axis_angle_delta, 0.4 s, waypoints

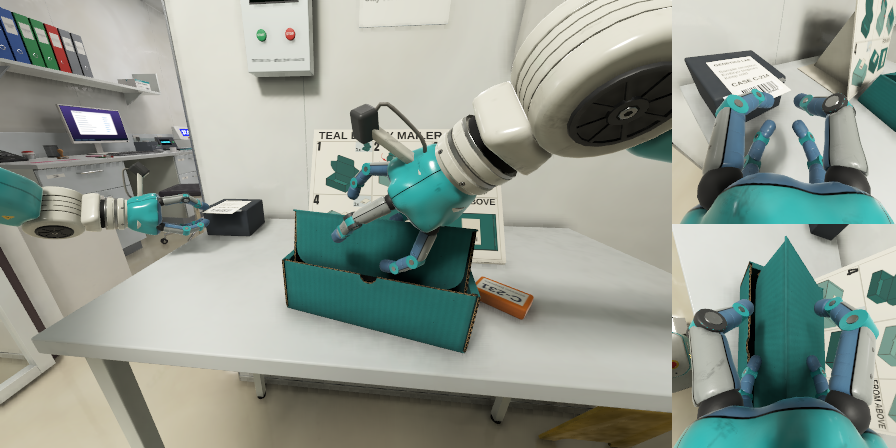R 451 -8 942, 53 53 -66, 69 -73 -3, 86, tips 0 -49 123, 49 0 123, 0 51 123, -51 0 124. L 644 363 884, 70 -69 -21, -26 -51 82, 33, tips 0 24 123, 24 0 123, 0 -23 123, -23 0 123. Base. Head 6 21. Camera 169 9 1050, 93 9 -35, 10 -100 0

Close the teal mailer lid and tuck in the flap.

right position: -2.3 0.5 -1.3; rotation: -0.37 -0.90 -0.21 0.3; gripper: 8.5; thumb: 0.0 0.0 0.0; index: 0.0 0.0 0.0; middle: 0.0 -0.1 0.0; ring: 0.1 0.0 0.0
left position: 1.2 0.0 -0.8; rotation: 0.01 -1.00 0.02 14.3; gripper: 1.0; thumb: 0.0 -0.6 -0.2; index: -1.0 0.0 -0.4; middle: 0.0 1.0 -0.4; ring: 1.0 0.0 -0.4
base: 0.0 0.0 0.0
head: 0.6 0.2
